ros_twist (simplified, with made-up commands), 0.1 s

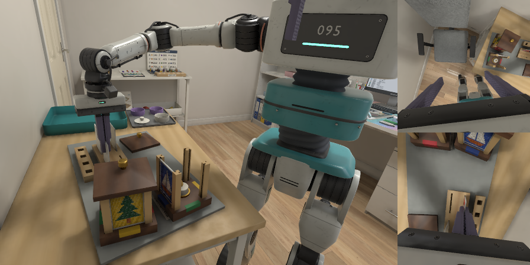R 443 -490 89, 0 0 -100, 93 -36 0, 2. L 437 60 442, 0 0 -100, 0 -100 0, 128. Base. Camera 785 76 428, -76 -50 -40, -57 82 7

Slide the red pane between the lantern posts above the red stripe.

right_twist: {linear: {x: 0.001, y: -0.001, z: 0.059}, angular: {x: 0.00, y: 0.00, z: 0.00}}
right_gripper: {position: 0.000}
left_twist: {linear: {x: 0.000, y: 0.000, z: 0.000}, angular: {x: 0.00, y: 0.00, z: 0.00}}
left_gripper: {position: 0.128}
cmd_vel: {linear: {x: 0.000, y: 0.000}, angular: {z: 0.00}}
